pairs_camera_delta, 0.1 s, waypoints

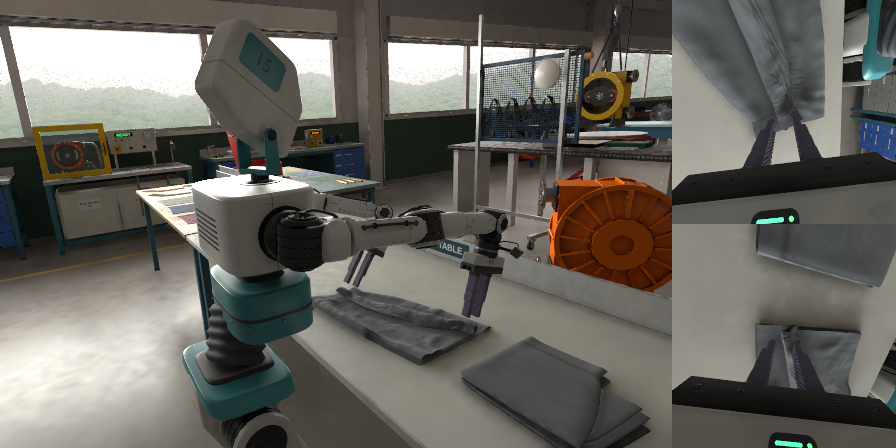R 378 246 1189, -20 98 10, -81 -10 -58, 32. L 55 197 1460, -43 90 -7, -71 -38 -59, 32. Base. Camera 1417, -5 -97 -25

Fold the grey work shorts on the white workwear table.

R: position x=+3 y=-13 z=-1 rotation rx=-0.7 ry=-0.2 rz=+0.5 grip=-3 | L: position x=+5 y=-12 z=-1 rotation rx=-0.3 ry=+0.0 rz=+1.5 grip=-3 | base forward=+0 left=+0 turn_left=+0.0
